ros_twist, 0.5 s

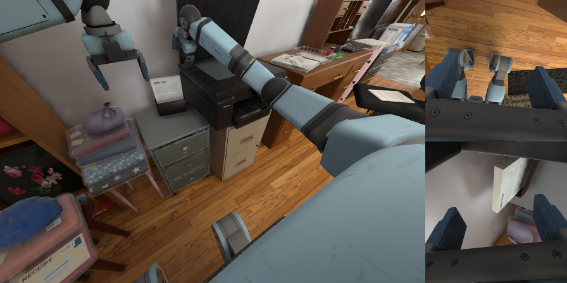R 841 -315 304, 60 7 -79, -79 -8 -61, 93. L 598 -48 343, 0 0 -100, 0 -100 0, 94. Camera 135 -42 510, 58 -36 -73, -53 -85 0

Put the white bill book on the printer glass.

right_twist: {linear: {x: 0.114, y: 0.080, z: -0.154}, angular: {x: 0.53, y: 0.39, z: -0.23}}
right_gripper: {position: 0.093}
left_twist: {linear: {x: 0.000, y: 0.000, z: 0.000}, angular: {x: 0.00, y: 0.00, z: 0.00}}
left_gripper: {position: 0.094}
